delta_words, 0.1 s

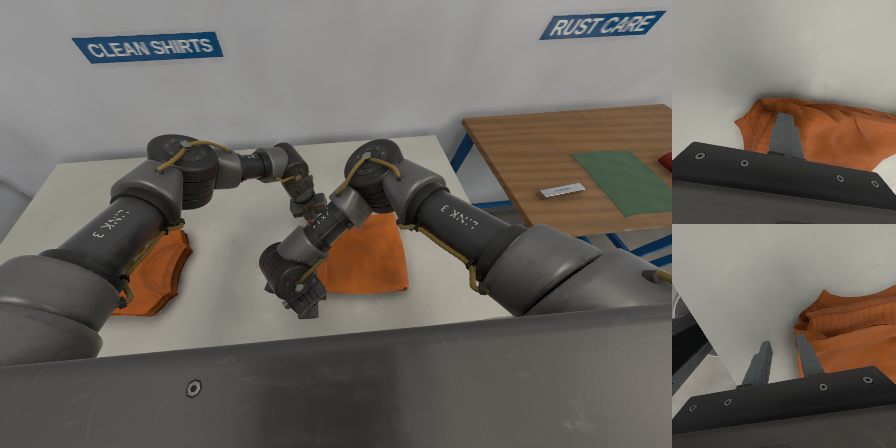R -71 682 180, -2 98 19, -7 -19 98, 35. L -66 697 447, 20 98 1, 98 -20 7, 0. Base. Head -5 58. Camera 734, 0 85 53, 100 0 0

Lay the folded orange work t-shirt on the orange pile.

R up 12 away 1 tipnear 1 cw 2 open 2 L left 2 up 13 near 1 tipaway 0 open 15 B500500500
